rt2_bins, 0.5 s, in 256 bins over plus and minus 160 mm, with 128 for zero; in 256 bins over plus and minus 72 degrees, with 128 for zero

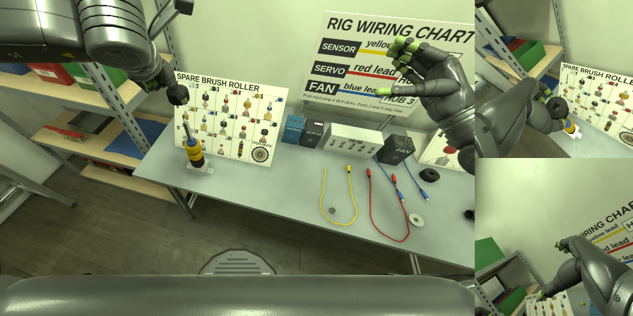R 410 -297 438, 46 89 0, 82 -42 39, 96, tips 15 -12 123, 21 106 124, 4 106 125, -13 107 122, -28 104 102. L 451 151 354, 21 -26 -94, -79 -62 -1, 32, tips 16 -14 125, 15 -75 126, 6 -45 63, -10 -43 56, -22 -42 51. Base. Head 0 54. Camera 64 1 620, 58 0 -81, 0 -100 0

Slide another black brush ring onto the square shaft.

0 128 127 128 128 128 128 0 128 128 128 128 128 128 128 128 128 128 128 128 128 128 128 130 130 101 126 127 127 212 128 128 128 128 128 128 128 128 128 128 128 128 128 128 128 128 128 128 128 128
